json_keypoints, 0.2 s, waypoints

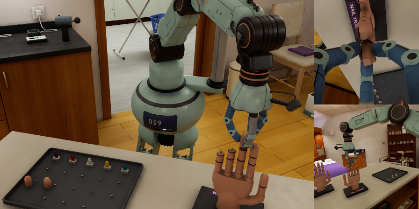R 529 317 252, 0 2 -100, 66 -75 -2, 15, tips 0 -16 146, 13 8 146, -13 7 145. Base. Camera 1192 267 684, -85 -21 -48, -25 97 1
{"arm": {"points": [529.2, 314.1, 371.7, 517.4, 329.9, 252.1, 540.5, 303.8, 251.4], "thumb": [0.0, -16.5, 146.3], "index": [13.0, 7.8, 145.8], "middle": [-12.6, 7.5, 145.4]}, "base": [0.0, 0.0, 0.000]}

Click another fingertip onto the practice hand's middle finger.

{"arm": {"points": [529.7, 314.1, 362.8, 521.8, 324.7, 243.1, 536.0, 308.9, 242.6], "thumb": [0.0, 4.7, 134.8], "index": [-10.1, -8.7, 128.1], "middle": [8.9, -7.8, 130.1]}, "base": [-0.2, -0.7, 0.000]}
